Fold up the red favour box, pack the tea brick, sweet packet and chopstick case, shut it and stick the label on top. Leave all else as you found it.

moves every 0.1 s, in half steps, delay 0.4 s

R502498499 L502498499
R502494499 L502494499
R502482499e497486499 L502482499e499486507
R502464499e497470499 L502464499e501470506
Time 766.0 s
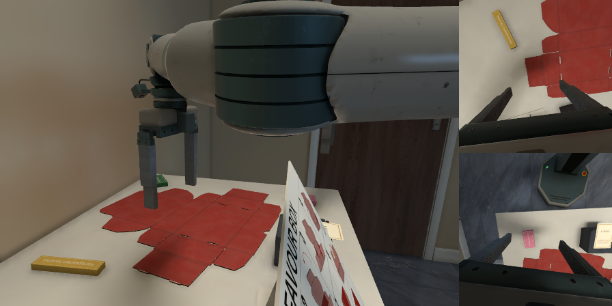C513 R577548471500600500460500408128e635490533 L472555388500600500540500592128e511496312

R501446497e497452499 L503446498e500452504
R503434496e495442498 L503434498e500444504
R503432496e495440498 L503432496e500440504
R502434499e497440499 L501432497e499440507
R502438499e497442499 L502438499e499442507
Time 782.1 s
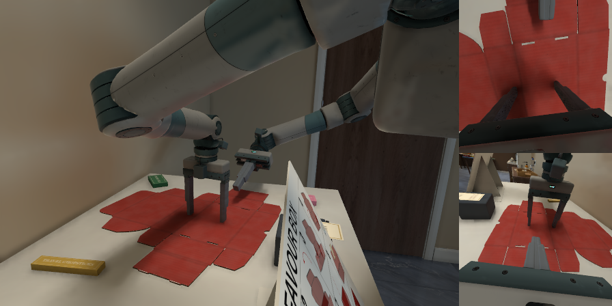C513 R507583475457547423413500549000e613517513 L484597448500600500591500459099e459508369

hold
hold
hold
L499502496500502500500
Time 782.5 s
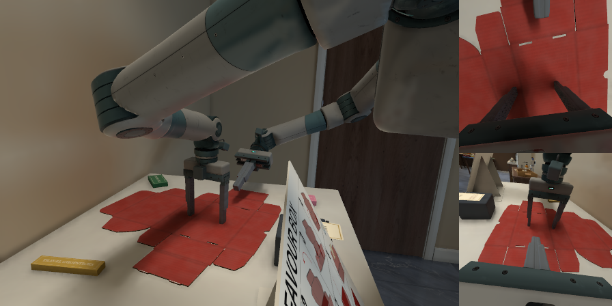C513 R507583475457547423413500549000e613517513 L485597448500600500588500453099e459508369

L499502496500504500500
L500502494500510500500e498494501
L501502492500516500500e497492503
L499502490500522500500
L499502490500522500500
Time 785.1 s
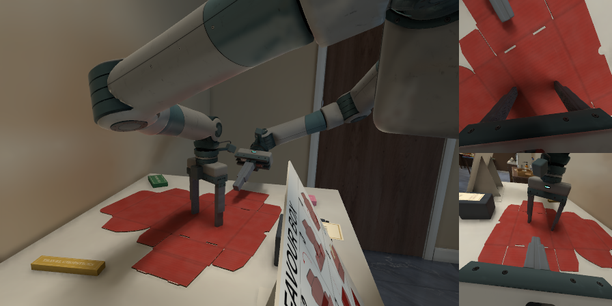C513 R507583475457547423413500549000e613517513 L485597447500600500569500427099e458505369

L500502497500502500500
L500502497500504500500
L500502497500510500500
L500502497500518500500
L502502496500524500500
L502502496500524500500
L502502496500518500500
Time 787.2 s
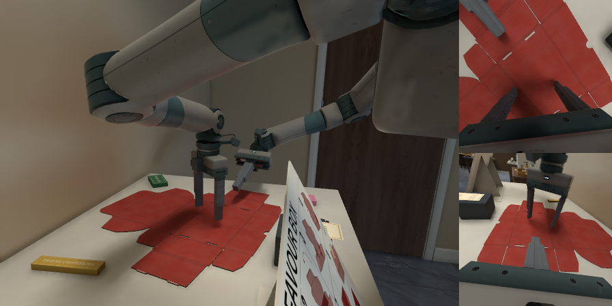C513 R506584474457547423413500549000e613517513 L488591446500600500559500419099e457502369

R482514466 L644496494503448503500
L637496494503452503500
R497502490 L601498496503464500500
L560498496
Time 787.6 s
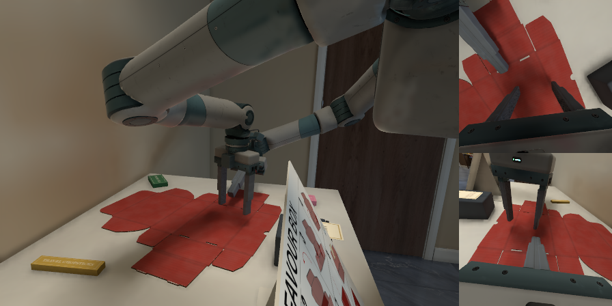C513 R502587467461547421410500544000e607520511 L508588446498600501577503436085e461504375

L523498496
hold
hold
hold
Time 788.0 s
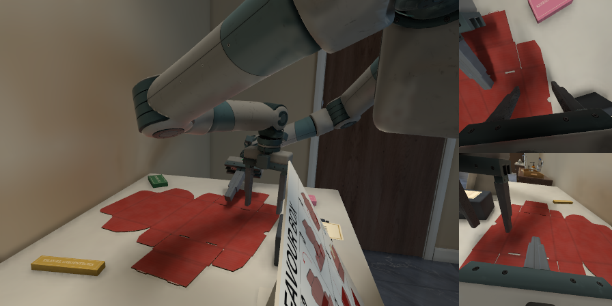C513 R500588464463547420409500542000e603522510 L527588446496600502590505456085e471510383

R503506497 L500504497
R502516496 L499510498
R500524494 L497516497
R499528496 L497518497
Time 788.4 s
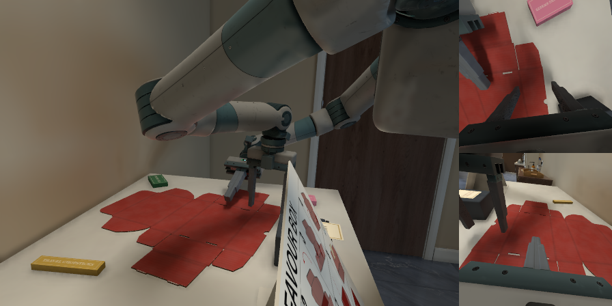C513 R500589464463547420409500542000e602522510 L529588445496600502591504458085e472512384

R499528496 L497518497
R500530497 L497518497
R502532499 L497518497
R502532496 L497518497
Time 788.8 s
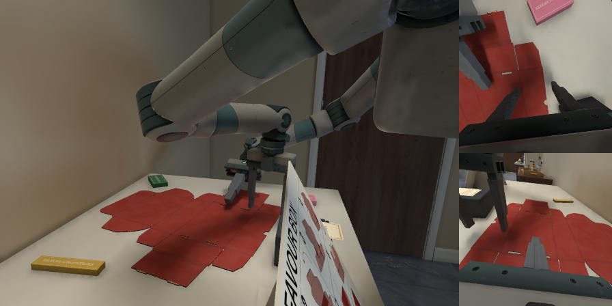C513 R500591464463547420409500542000e602523509 L529590445496600502591504458085e472512384

R505530496
hold
hold
hold
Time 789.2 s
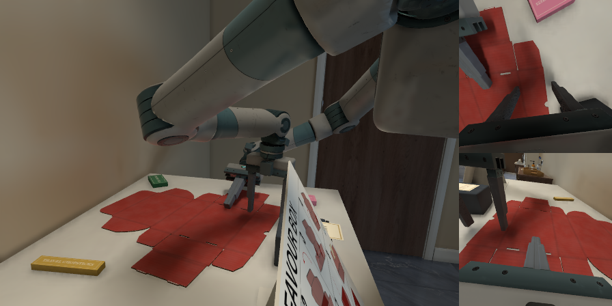C513 R499595464462546420409500542000e601526507 L528593445496600502591504458085e472514383

hold
hold
hold
hold
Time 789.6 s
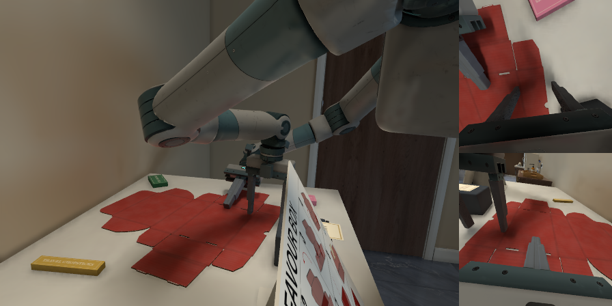C513 R499595464462544419409499542000e600527506 L528594445496600502591504458085e473515383

L498498501
hold
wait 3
R507534496 L495516504
R507540496 L491528508
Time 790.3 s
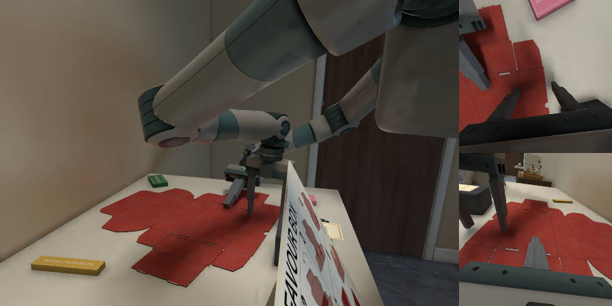C513 R499595464461543418409499542000e600527506 L528594445496600502591504458085e473515383

L488530510
L483518511
L478506511
L472500513
L473494512506498500500
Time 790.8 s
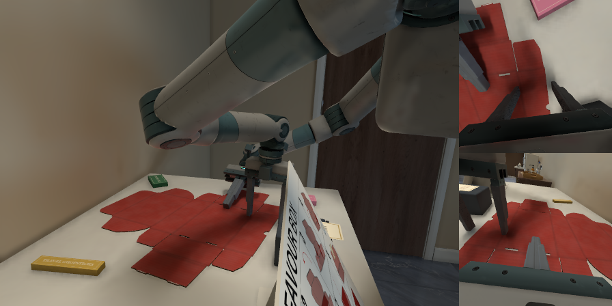C513 R499595464461543418409499542000e599528505 L527597446496600502591504458085e473516383

L481486508513500497500
R510540497 L484476506526500491500
L482466507540498485500e440502417
L478458508547498481500
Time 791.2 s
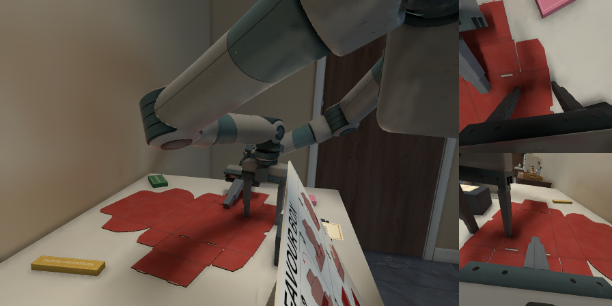C513 R499595464461542418409499542000e599528505 L525598447497600502591503458086e473516382

L472450510548498483500
L465446514537498487500
L456444519520500496487
L451448523500500506500
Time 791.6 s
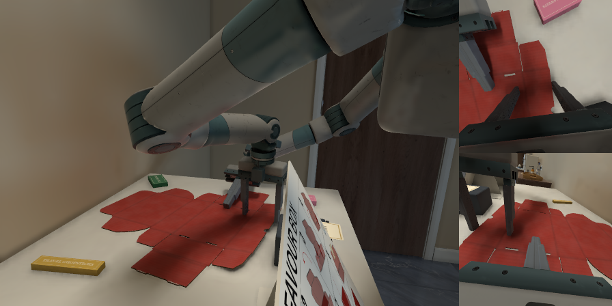C513 R499595464461542418409499542000e599528505 L525595448504599514591503458088e469516376

L473456515482500510460
L513460497470500515465
L553464476467500517500
L576476460473500523500
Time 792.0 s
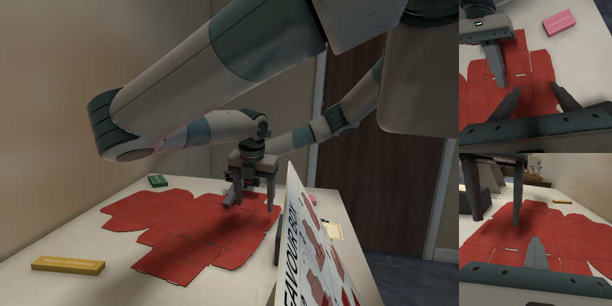C513 R498595464461542418409499542000e599528505 L520587450511594532591504459075e460516363

L579488454479498528460e559482594
L569502455487498534500
L560514457494498539500
L549532462501498541500
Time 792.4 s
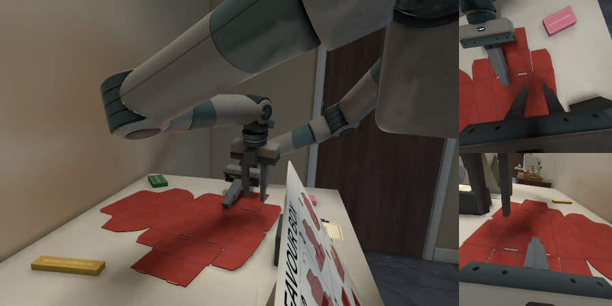C513 R498595464461542418409499542000e599528505 L522581449504598518591504459040e462509372

L541548471505498540500
L532564479511498538500
L524570485513500534500
L515554490511500525500
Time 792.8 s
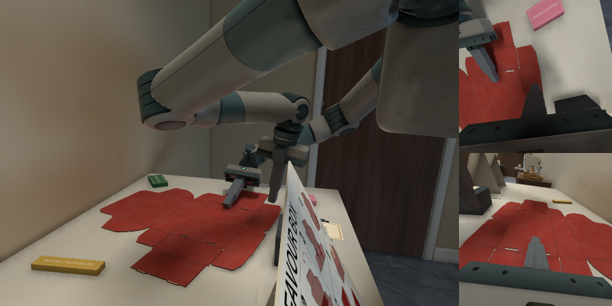C513 R499595464461542418409499542000e599528505 L533581442485598512589518459000e471507386

hold
hold
hold
hold
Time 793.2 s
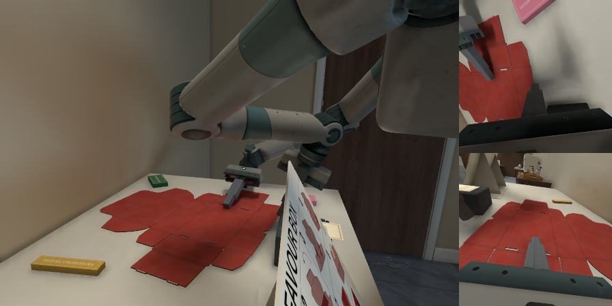C513 R499595464461542418409499542000e599528505 L538591439465592516584538461000e483513394

hold
hold
hold
L497502500
hold
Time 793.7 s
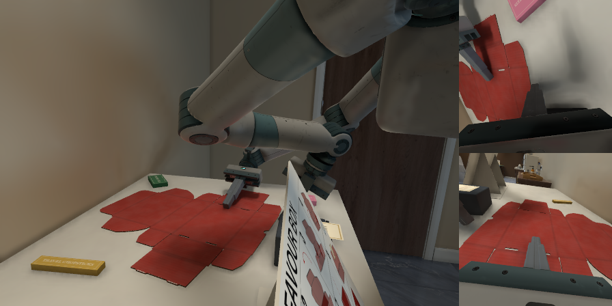C513 R499595464461542418409499542000e599528505 L539593438461591518582543462000e487516396

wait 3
L483500511491500484540
L467498523486500468540
L449496533480500454540
L446498535479500450540
L447516534481500456540
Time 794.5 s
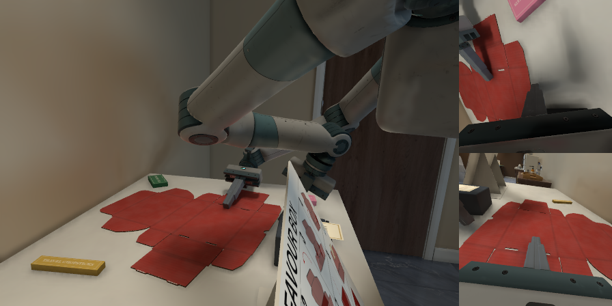C513 R499595464461542418409499542000e599528505 L539593438462591518582542462000e487516396

L453534532485500463513
L463536524491500477500
L470524517
L472508513
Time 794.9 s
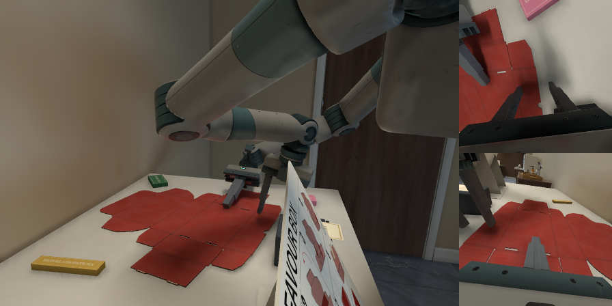C513 R498595464461542418409499542000e599528505 L532593443483598507589519459083e478513389

L468504514503500500500e489490496
L473496512507500499500
L482488507513500497500
L482478507526498491500
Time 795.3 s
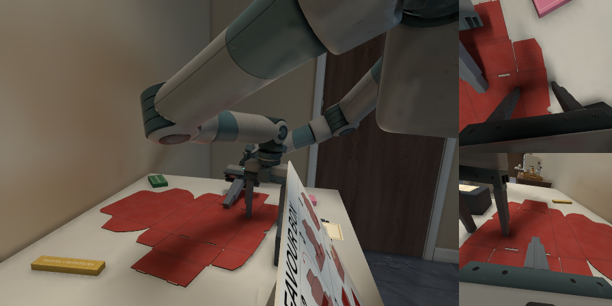C513 R499595464461542418409499542000e599528505 L527598446497600501591503458086e473514384

L480470507541498486500
L477462509548498483500
L471454509548498483500
L463448513535498489500
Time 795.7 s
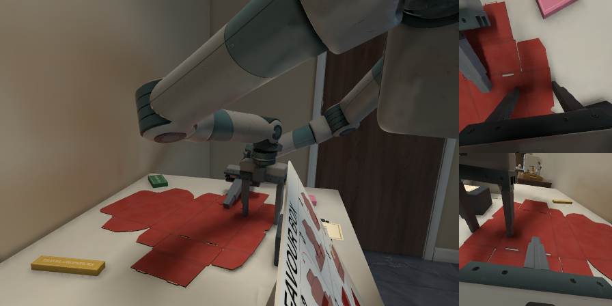C513 R499595464461542418409499542000e599528505 L525597447499600504590502457087e471513382

L456448516520498496488
L453452519500500506500
L457460518483500514461
L494466500471498519500e519442584
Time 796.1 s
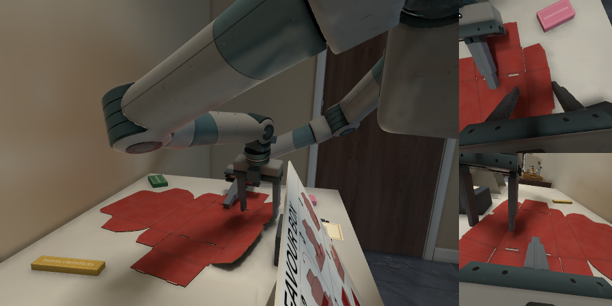C513 R499595464461542418409499542000e599528505 L523591448510596527591502459087e463515369

L541470481467498520500
L573474462472498526500
L579484454479498531460
L574500451487498537500
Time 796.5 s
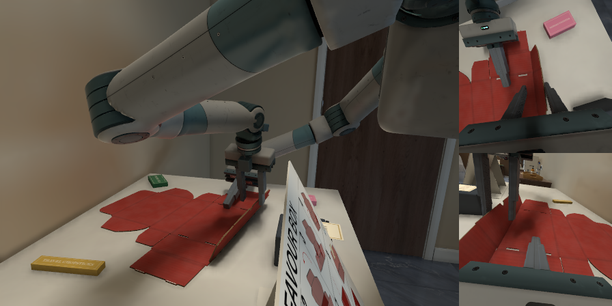C513 R499595464461542418409499542000e599528505 L518583450510596527591503458041e458510365

L562512456494498539500
L551532462501498541500
L541548471506498542500
L532564479512498539500
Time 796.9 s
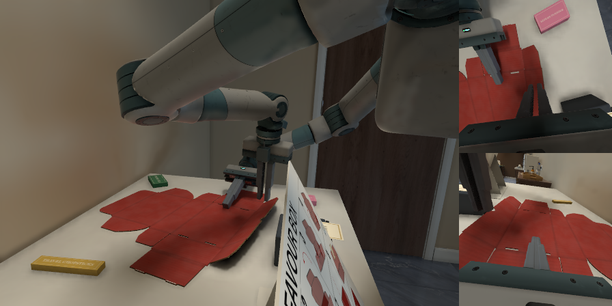C513 R498595464461542418409499542000e599528505 L528580445496599513591509459000e465504380

L525568487514500535500
L516554491511500525500
hold
hold
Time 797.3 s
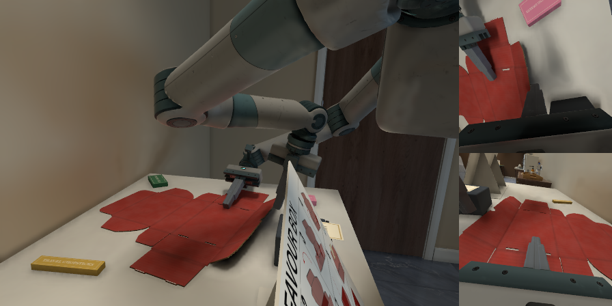C513 R499595464461542418409499542000e599528505 L536585439474596513587529460000e477507392

hold
hold
hold
L481508506e489492496
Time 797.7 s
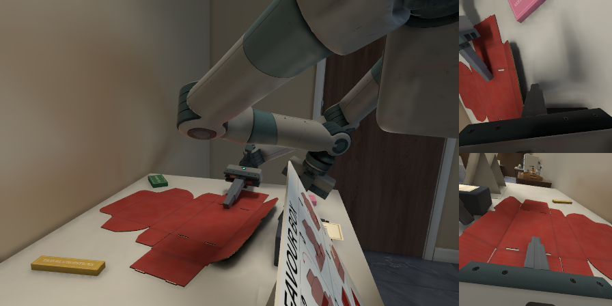C513 R499595464461542418409499542000e599528505 L539593438462591518582542462000e487513397

L465514514e479488491
L450502519e470478489
L450480521e467470492
L451460520499500496500e460460490
L453450522496500493500
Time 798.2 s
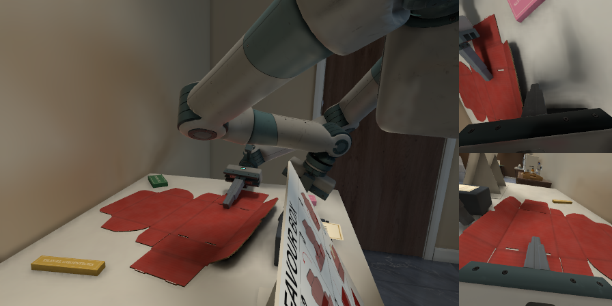C513 R499595464461542418409499542000e599528505 L538594438462591518582542462000e487514397

L450452521493500485500
L445460525488500476500
L441470526486500468500
L438478529485500463500
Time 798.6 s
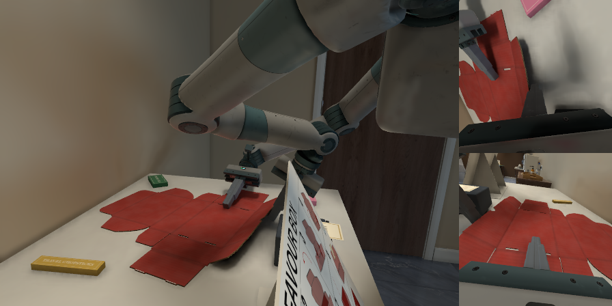C513 R498595464461542418409499542000e599528505 L531592441462591518582542462000e482509395

L435490529483500462500
L435500529483500462500
L435516529484500466500
L441526526488500471500
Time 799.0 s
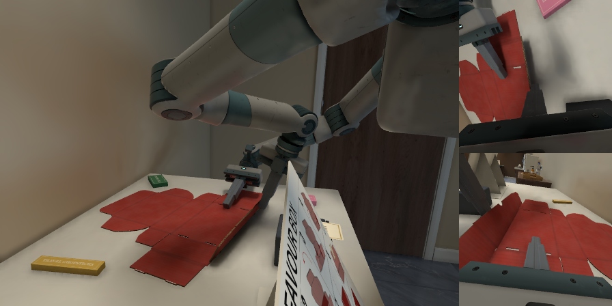C513 R499595464461542418409499542000e599528505 L524585445472595513586531460000e473503391

L456524519
hold
hold
L497500500
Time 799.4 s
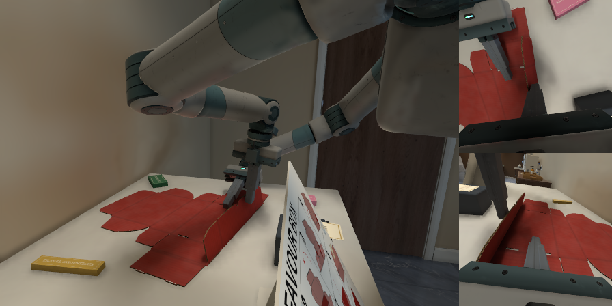C513 R499595464461542418409499542000e599528505 L515584449492600504590509458000e466500384

L515488493503500510500
L534478482508500519500e506482519
L552478469513500528500
L558488454515500530500
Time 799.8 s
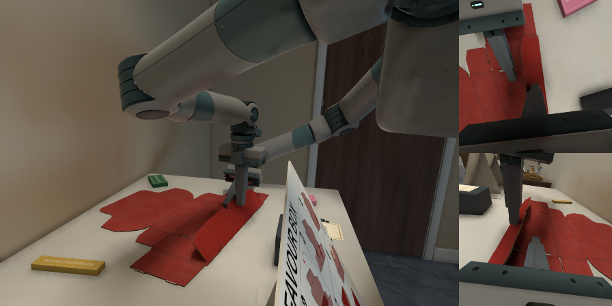C513 R499595464461542418409499542000e599528505 L510587451500600500590500457000e465502381

L548504423
L533516393502500506515
L511522370498500494500
L491522359492500488500
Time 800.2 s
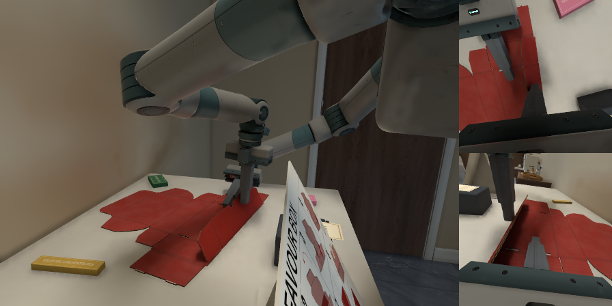C513 R498595464461542418409499542000e599528505 L514584449493600504590508457000e465500384

L472520359493500485500e435508390
L459518362493500485500
L449516365493500485500
L445514366491500486500
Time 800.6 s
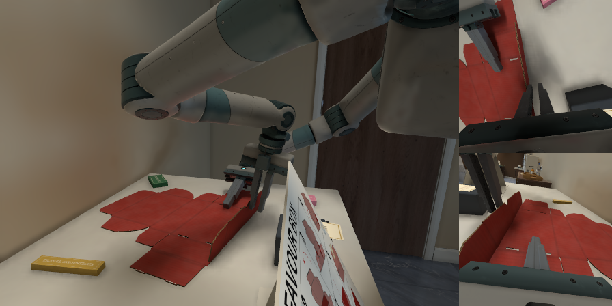C513 R499595464461542418409499542000e599528505 L520586436485599508589517458015e464503380

L443516365491500486500
L445514373492500488500
L461510407
hold
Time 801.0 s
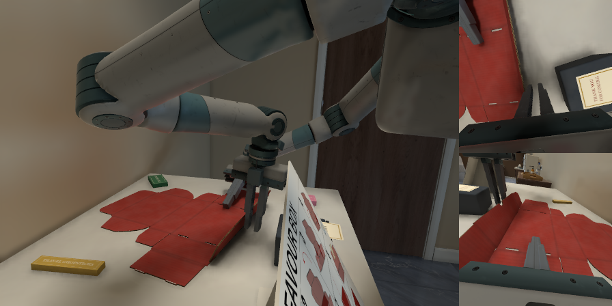C513 R498595464461542418409499542000e599528505 L515589414492600505590509457015e454504362

L493502480497500497500
hold
hold
hold
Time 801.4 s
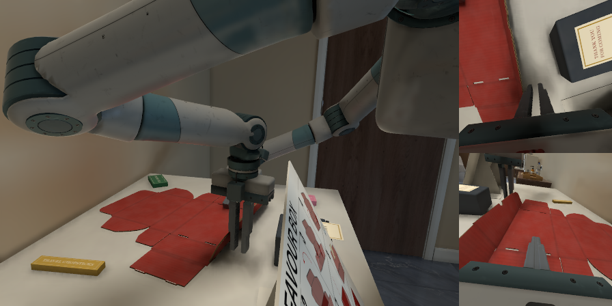C513 R498595464461542418409499542000e599528505 L507591394499600501590501457015e446502339

L480500507500500500507
L462500517500500500539e492478494
L447500524e489472491
L444502529500500500526e490474495
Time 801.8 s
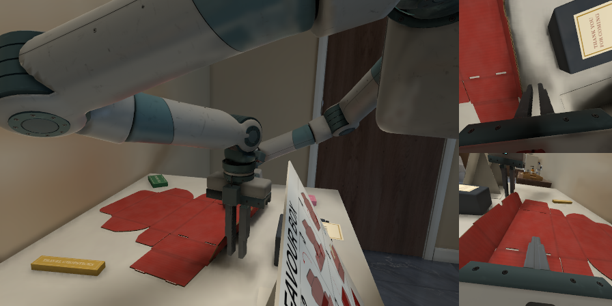C513 R499595464461542418409499542000e599528505 L506591392500600500590500457015e445502336

L454502539e496482511
L469500550500498500509
L489500559
L505500564501500502483
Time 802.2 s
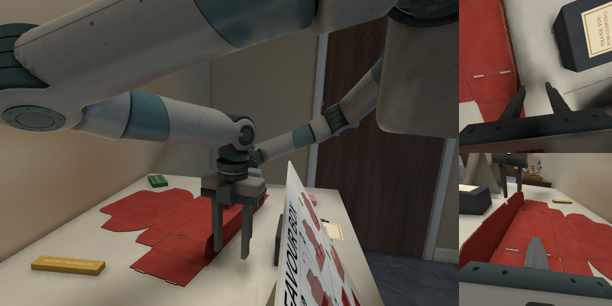C513 R499595464461542418409499542000e599528505 L502591393500600500590500457054e444499336

L509500566
L510500568500500500460
L512504563500500500466
L513504562500500500469
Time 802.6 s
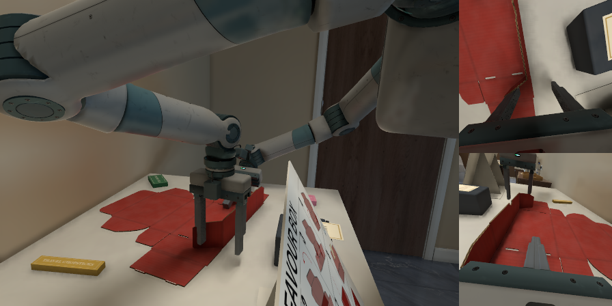C513 R498595464461542418409499542000e599528505 L496591400501600500591499458085e444497338

L524500553
L535498544
L532498528
hold
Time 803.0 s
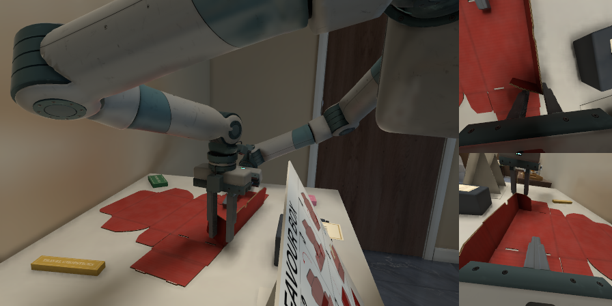C513 R498595464461542418409499542000e599528505 L497591410500600500591500458034e446498347

hold
hold
hold
L501498502500500497540
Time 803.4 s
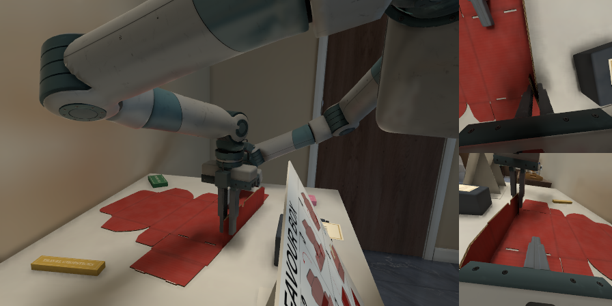C513 R498595464461542418409499542000e599528505 L501591417500600500591500458014e449499355

L492486499500502497540
L479466497499500498525e485468489
L477428491e478446487
L477398488500498500540e473426484
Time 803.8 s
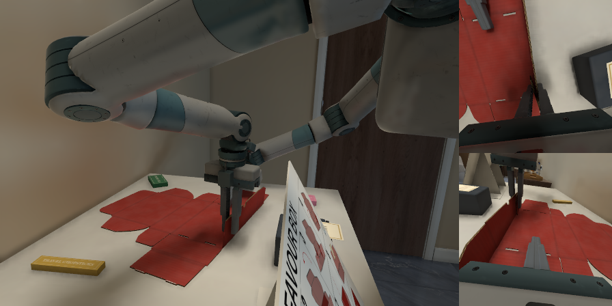C513 R498595464461542418409499542000e599528505 L502591417499600500591501458015e450500356

L451402497500494500540
L414426510499486498520
L380460525497480497500
L360480532499474496500
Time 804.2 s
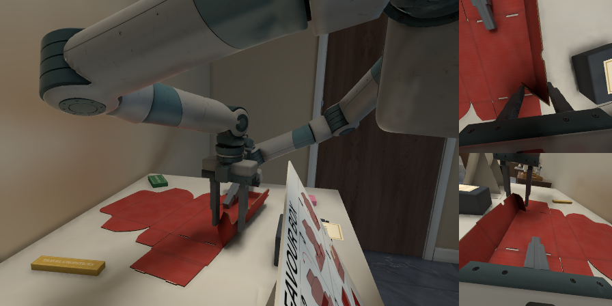C513 R499595464461542418409499542000e599528505 L500587417500600500591500458060e448496355

L352492536499474496500
L351498537500472497500e492488478
L351500537500474497500e495488491
L350502540500474497500
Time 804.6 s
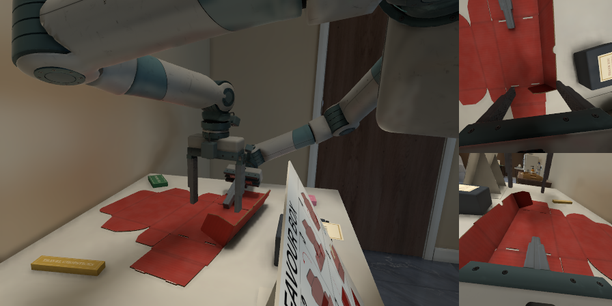C513 R499595464461542418409499542000e599528505 L490574418500600500593500463110e444486350

L353512543499478498500
L356526546500480500500
L363546548500486500500
L370560550501490502500
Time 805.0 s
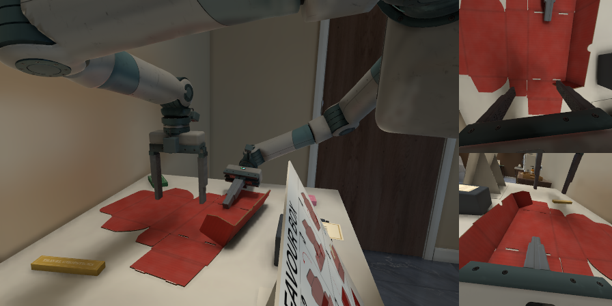C513 R498595464461542418409499542000e599528505 L467573423503600499597497477110e442484345

L381574551
L391578550e549550595
L420564539
hold
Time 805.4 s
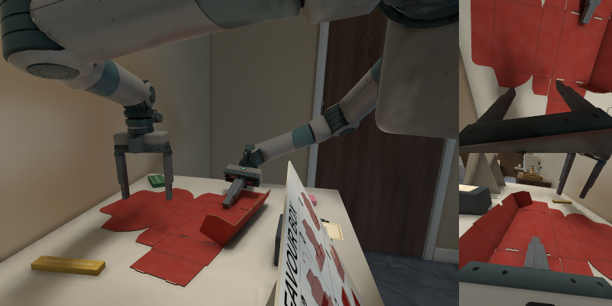C513 R498595464461542418409499542000e599528505 L444576430505600499599495488110e444486349

L481518508
hold
hold
hold
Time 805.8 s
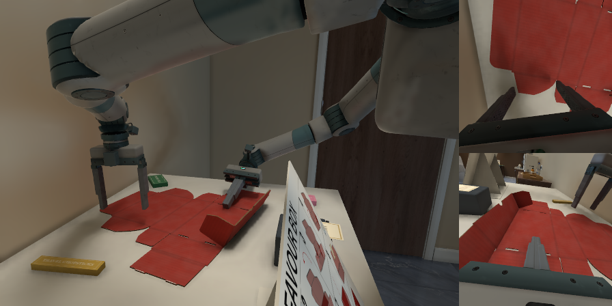C513 R498595464461542418409499542000e599528505 L427587438506600500599494490110e450493362

hold
hold
L501500502
hold
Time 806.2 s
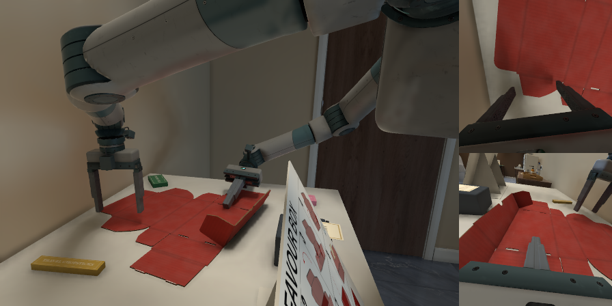C513 R498595464461542418409499542000e599528505 L424589439504600500599496490110e451494364

L500500503
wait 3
L501526502
L503550503
L506560500
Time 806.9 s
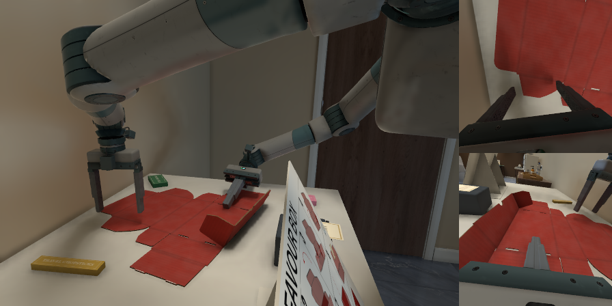C513 R498595464461542418409499542000e599528505 L424589439504600500599496490110e451494365

L507552499
L510532494
L516518491
L521506490
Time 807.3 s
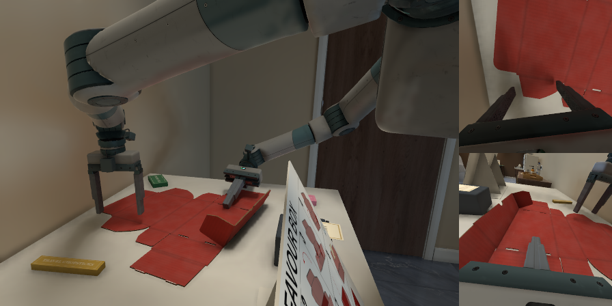C513 R498595464461542418409499542000e599528505 L424591439504600500599496490110e453496366

L525504487
L522496489505500496500
L516488491510500494500
L513476494523500493500e468490431
